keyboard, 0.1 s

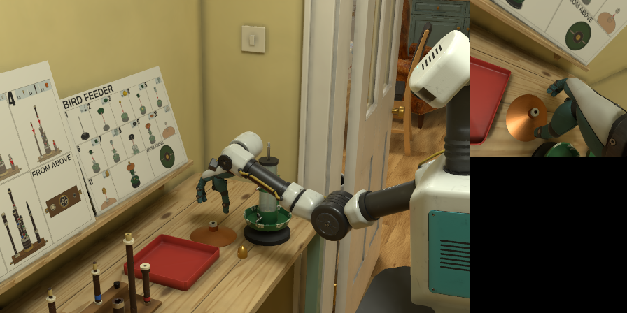R -62 754 1573, -2 100 0, -72 -2 70, 80, tips 15 -1 125, 24 94 125, 6 94 126, -10 40 66, -21 39 60. Base. Camera 1623, 0 36 93, 100 0 0

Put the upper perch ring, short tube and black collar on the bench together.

> r6
